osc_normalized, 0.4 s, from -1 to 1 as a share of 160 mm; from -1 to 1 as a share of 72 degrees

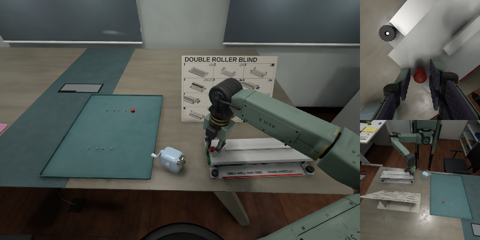R 624 -108 823, 0 1 -100, -65 -76 -1, 28. Base. Head 2 45. Camera 237 3 1347, 71 2 -70, 3 -100 0

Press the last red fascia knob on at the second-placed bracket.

[0.091, 0.122, 0.271, -0.010, -0.005, -0.004, 0.44, 0.000, 0.000, 0.000, 0.000, 0.000]
